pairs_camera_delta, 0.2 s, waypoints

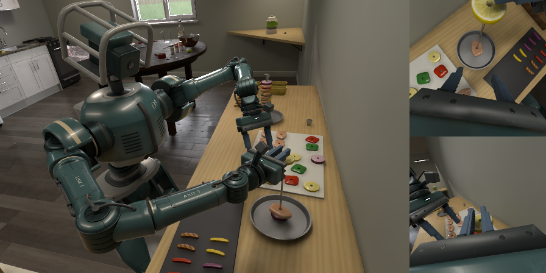R 222 42 737, 72 -37 59, 69 31 -65, 14. L 187 44 872, 23 97 7, -94 24 -24, 65. Base. Camera 704, -9 -86 -50

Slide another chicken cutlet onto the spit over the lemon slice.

R: position x=+13 y=+7 z=+17 rotation rx=+0.0 ry=+0.2 rz=+0.0 | L: position x=+5 y=+9 z=+52 rotation rx=+2.1 ry=+4.1 rz=+3.1 | base forward=+0 left=+0 turn_left=+0.0
